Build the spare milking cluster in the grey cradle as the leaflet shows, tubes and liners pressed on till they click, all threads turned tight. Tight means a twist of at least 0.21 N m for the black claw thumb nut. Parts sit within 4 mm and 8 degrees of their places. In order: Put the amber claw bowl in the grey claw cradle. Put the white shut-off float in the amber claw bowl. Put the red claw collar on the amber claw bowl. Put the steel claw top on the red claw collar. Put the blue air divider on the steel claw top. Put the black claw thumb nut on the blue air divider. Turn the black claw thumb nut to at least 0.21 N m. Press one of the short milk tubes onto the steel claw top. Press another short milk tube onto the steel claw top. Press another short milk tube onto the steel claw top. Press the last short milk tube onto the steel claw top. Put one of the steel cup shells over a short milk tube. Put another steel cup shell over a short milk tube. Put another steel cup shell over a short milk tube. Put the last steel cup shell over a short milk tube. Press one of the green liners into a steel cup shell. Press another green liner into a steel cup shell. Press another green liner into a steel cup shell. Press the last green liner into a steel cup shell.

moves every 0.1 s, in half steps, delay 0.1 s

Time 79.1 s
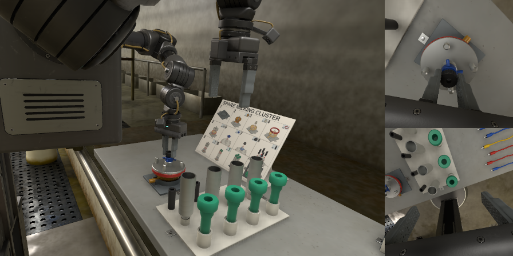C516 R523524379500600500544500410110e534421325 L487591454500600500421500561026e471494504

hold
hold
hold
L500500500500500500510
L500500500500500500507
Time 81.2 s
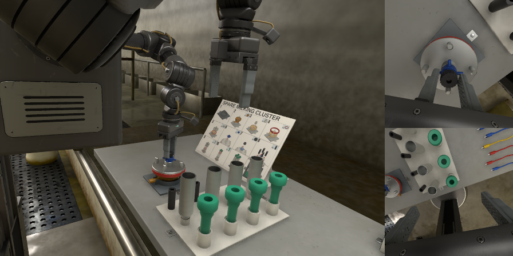C516 R523524379500600500544500410110e534421325 L488591454500600500467500406033e470495505

L500500500500380500500
L500498500500378500500
L500500500500380500500e498500501
L500500500500380500500
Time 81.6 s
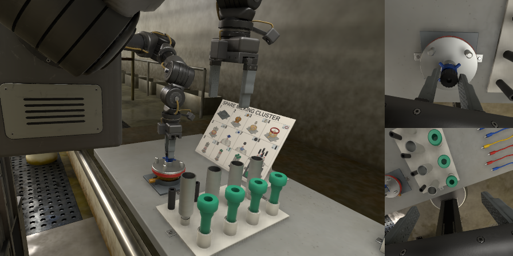C516 R523524379500600500544500410110e534422325 L487591454500600500547500412033e469496505

L500500500500380500500
L500500500500380500500
L500500500500380500500e500500500
L500500500500380500500
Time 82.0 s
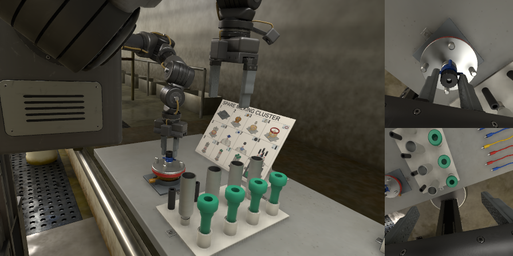C516 R523524379500600500544500410110e534421325 L487591454500600500596500473033e469496505

L500500500500380500500
L500500500500380500500
L500500500500380500500e502500499
L500500500500380500500
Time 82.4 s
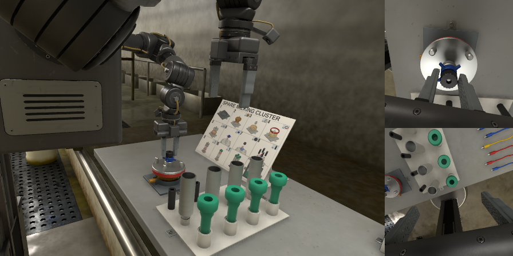C516 R523524379500600500544500410110e534421325 L487591454500600500580500561033e469497505

L500498500500380500500
L499500498500380500500e501500502
L500500500500386500500
L500500500500426500500
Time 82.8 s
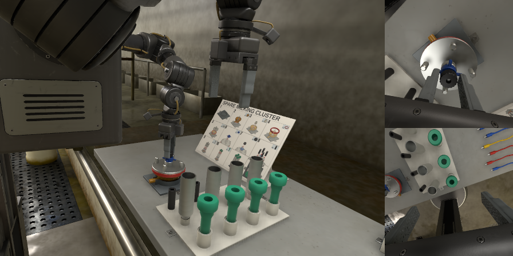C516 R523524379500600500544500410110e534421325 L487591454500600500520500598033e469497505

hold
L499500498500494500500
hold
hold
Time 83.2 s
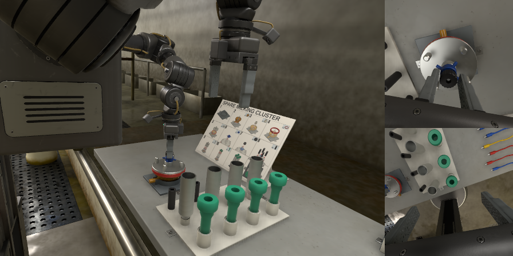C516 R523524379500600500544500410110e534421325 L487591454500600500487500599033e469497505

hold
L500500500500500500489
hold
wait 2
L500500500500524500500
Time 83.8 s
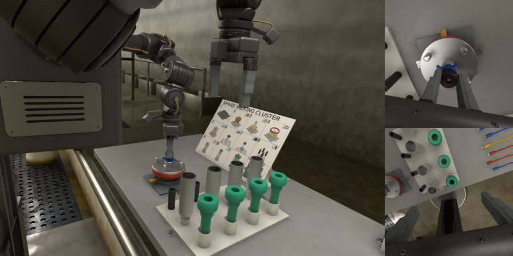C516 R523524379500600500544500410110e534421325 L487591454500600500487500599026e469497505

L500500500500568500495
L500500500500604500500e500496500
L500500500500618500500
L500500500500620500500
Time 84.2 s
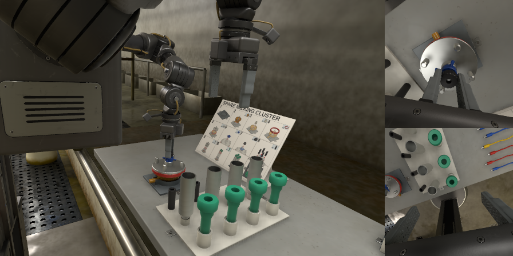C516 R523524379500600500544500410110e534421325 L487591454500600500525500597026e469497505

L500500500500620500500
L500500500500620500500e500496500
L500500500500622500500
L500500500500620500500
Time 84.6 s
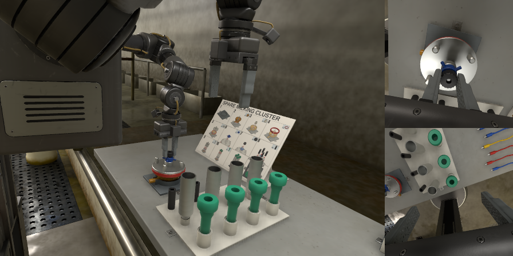C516 R523524379500600500544500410110e534421325 L487591454500600500592500538026e469497505

L499500498500620500500e503494498
L499500498500620500500
L499500498500622500500
L498500501500620500500
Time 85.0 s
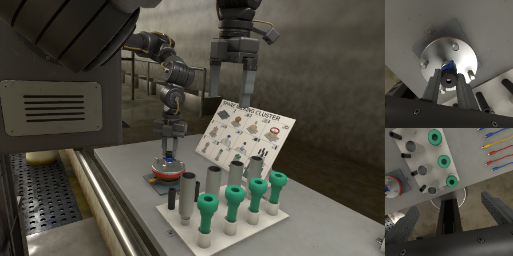C516 R523524379500600500544500410110e534421325 L488591453500600499595500468026e469496505

L498500501500620500500e504492495
L498500501500620500500
L498500501502620499500
L500500500502622499500
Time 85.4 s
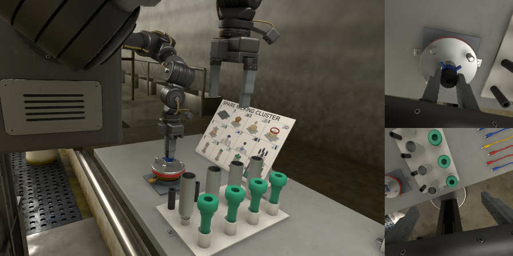C516 R523524379500600500544500410110e534421325 L487591454500600500532500405026e470495505

L500500500500620500500
L500500500500620500500
L500500500502620499500e505496497
L500500500502620499500
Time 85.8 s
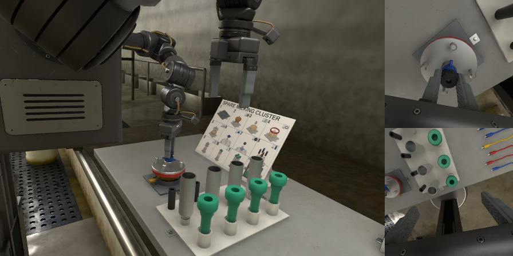C516 R523524379500600500544500410110e534421325 L487591453499600500462500408026e470495505

L500500500500620500500
L501500502500622500500e502494499
L500500500500620500500
L500500500500620500500
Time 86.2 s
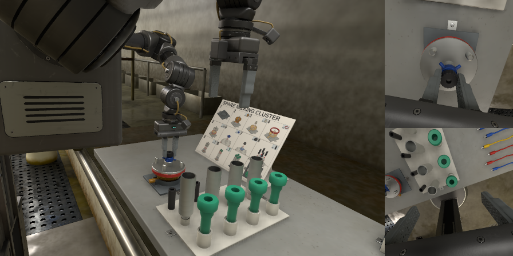C516 R523524379500600500544500410110e534421325 L487592453499600500406500465026e470495504

L500500500500620500500
Re500498500 L500500500499622498500e498494501
L500500500500622500500
L500500500500596500500
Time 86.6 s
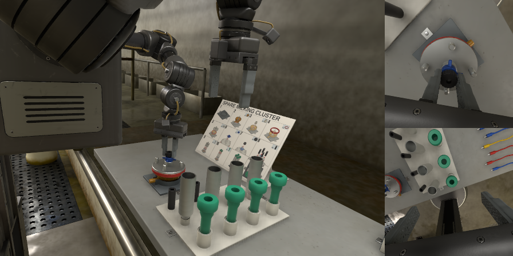C516 R523524379500600500544500410110e534421325 L487592454500600500415500553026e471494504

L500500500500552500500
hold
hold
hold
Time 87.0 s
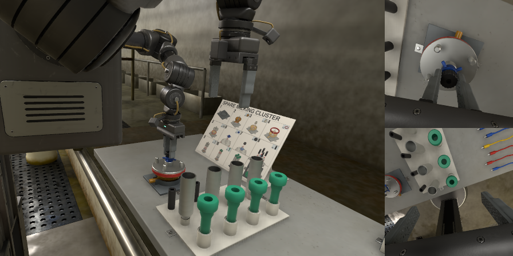C516 R523524379500600500544500410110e534421325 L487592453500600500438500578026e471494504

L500500500500500500510
L500500500500500500507
hold
hold
L500500500500476500500
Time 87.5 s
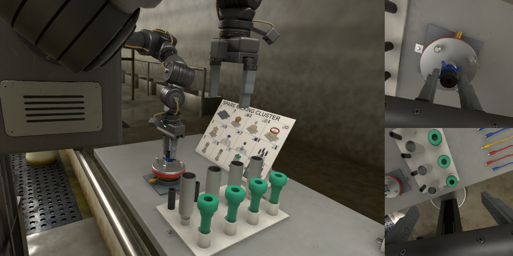C516 R523524379500600500544500410110e534421325 L487592454500600500438500578033e471494504

L500500500500432500500
L500500500500396500500e499500503
L500500500500382500500
L500498500500380500500
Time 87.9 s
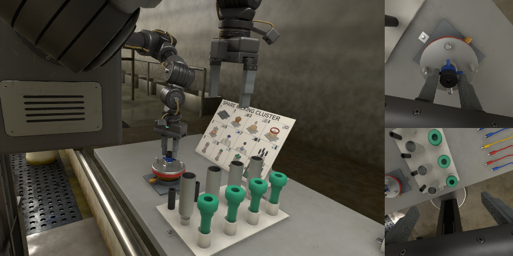C516 R523524379500600500544500410110e534421325 L488592454500600500405500530033e471494504

L500500500500380500500
L499500498500380500500e499500503
L499500498500382500500
L499498498500380500500
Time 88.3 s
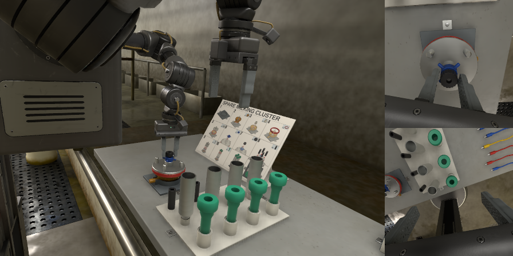C516 R523524379500600500544500410110e534421325 L487592454499600500408500460033e470495504

L500500500500380500500e499502498
L500500500500380500500
L500500500502380499500
L500500500500380500500
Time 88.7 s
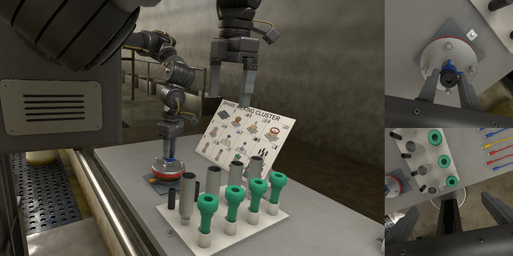C516 R523524379500600500544500410110e534421325 L487592454499600500476500403033e470495505

L500500500500382500500e500498500
L500500500500380500500
L500498500500380500500
L499498498500378500500
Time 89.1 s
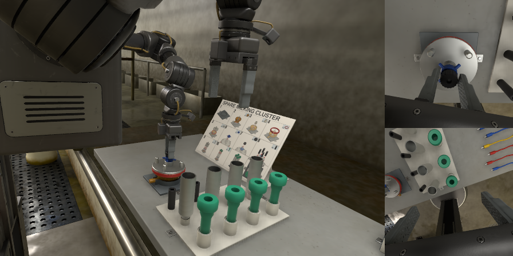C516 R523524379500600500544500410110e534421325 L487592454500600500554500416033e470496505

L500500500500380500500
L500500500500380500500e500500500
L500500500500380500500
L500500500500380500500
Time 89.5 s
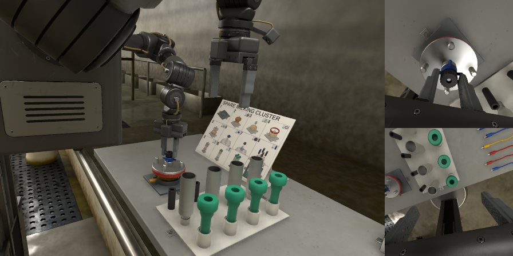C516 R523524379500600500544500410110e534421325 L488591454500600499596500472033e469496505

L500500500500380500500
L500500500500380500500e500502500
L500500500500378500500
L500500500500378500500
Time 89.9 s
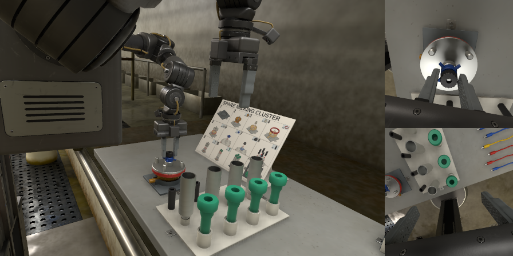C516 R523524379500600500544500410110e534421325 L487592454500600500586500551033e469497505

L500500500500380500500e502500499
L500500500500382500500
L500500500500380500500
L499500498498406501500
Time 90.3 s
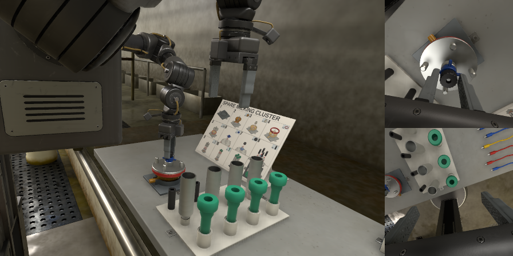C516 R523524379500600500544500410110e534421325 L488592454500600500521500598033e469497505

L500500500500446500500
hold
L500500500500498500500
hold
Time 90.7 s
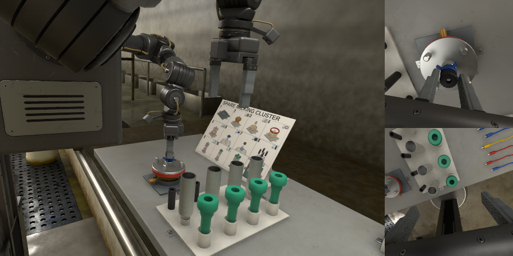C516 R523524379500600500544500410110e534421325 L488592454500600500488500599033e469498505

hold
L500498500500500500488
hold
L499500498
hold
L499500498500508500500
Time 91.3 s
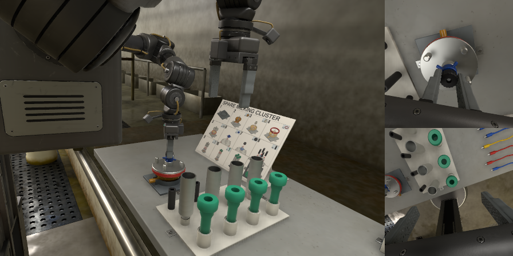C516 R523524379500600500544500410110e534421325 L488591454500600500488500599026e469498505

L500500500500544500494e502496499
L500502500500582500500
L500502500500606500500
L498502501500610500500e500496500
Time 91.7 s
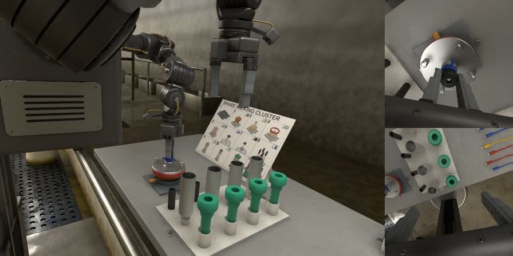C516 R523524379500600500544500410110e534421325 L488592453500600500524500597026e469498505

L498502501500612500500
L500502500500612500500
L500502500500612500500
L498502501500612500500e502496499
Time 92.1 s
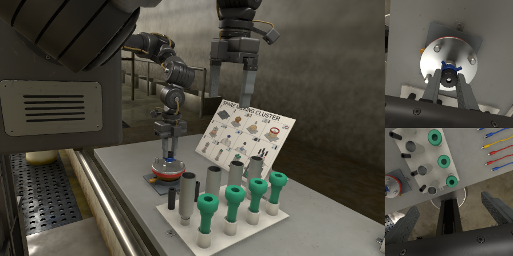C516 R523524379500600500544500410110e534421325 L488592453500600500585500553026e469497505

L498502501500612500500
L500502500500612500500
L500502500500612500500
L498502501500612500500e502496499
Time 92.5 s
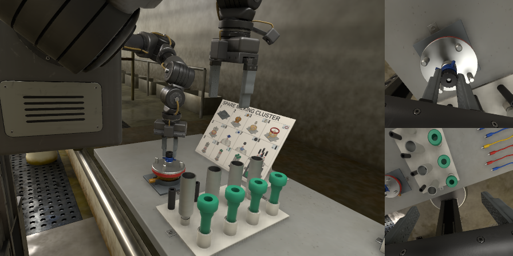C516 R523524379500600500544500410110e534421325 L488592453500600500598500480026e469497505

L498502501500612500500
L500502500500608500500
L500502500500586500500
L500502500500560500500
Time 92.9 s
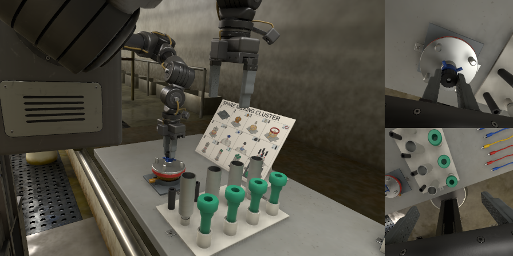C516 R523524379500600500544500410110e534421325 L487592453500600500559500419026e469496505

L500502500500546500500
L500502500500540500500
L498502501500526500500
hold
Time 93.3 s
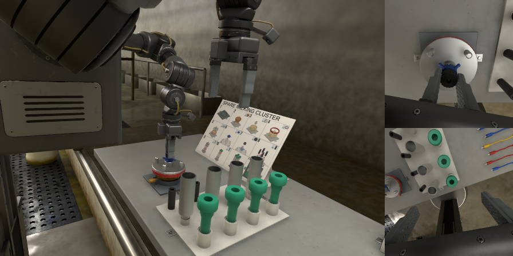C516 R523524379500600500544500410110e534421325 L488592453500600500532500405026e470496505

hold
hold
L498502501500494500500e502496499
L498502501500488500500
L500502500500488500500
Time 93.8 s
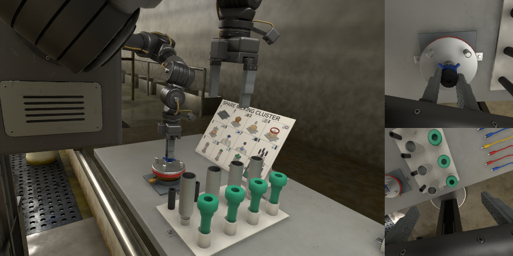C516 R523524379500600500544500410110e534421325 L487592453500600500531500405026e470496505

L500502500
hold
hold
L500500500500498500514
L500498500
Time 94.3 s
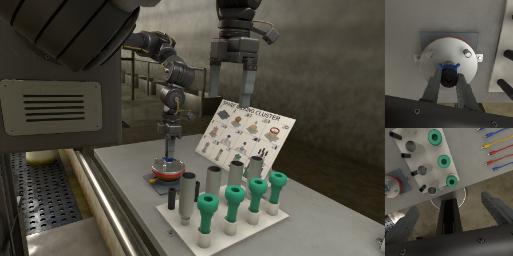C516 R523524379500600500544500410110e534421325 L487592454500600500535500406026e470496505

hold
L500494500
L500476500500498500500
L502456499500496500500
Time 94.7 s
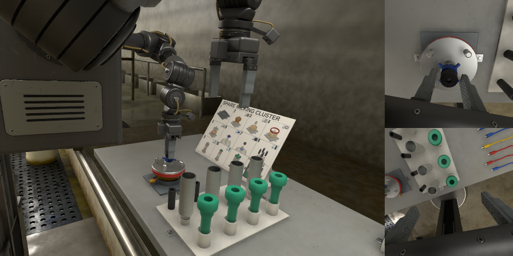C516 R523524379500600500544500410110e534421325 L487591454500600500536500407040e469494505

L509448499500484500500
L518452498500470500500
L531466497500462500500
L544482495500460500500
